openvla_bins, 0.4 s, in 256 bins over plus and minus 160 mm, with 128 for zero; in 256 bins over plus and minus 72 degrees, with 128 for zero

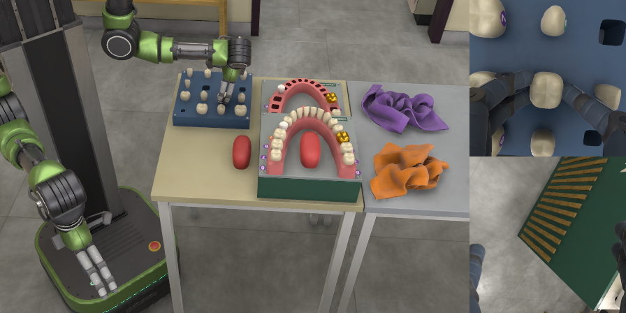R -299 263 1131, 32 89 32, 53 11 -84, 126, tips 0 -75 146, 12 74 147, -12 74 147. L -38 -206 1754, -25 67 70, 6 -71 70, 26, tips 0 21 145, 12 -21 146, -12 -22 147. Base. Camera 1153, 1 -70 -71

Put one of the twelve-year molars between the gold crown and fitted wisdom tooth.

128 128 128 128 128 128 255 128 128 128 128 128 128 128 128 128 131 101 100 128 129 129 22 128 128 128 128 128 128 128 128 128 128 128 128
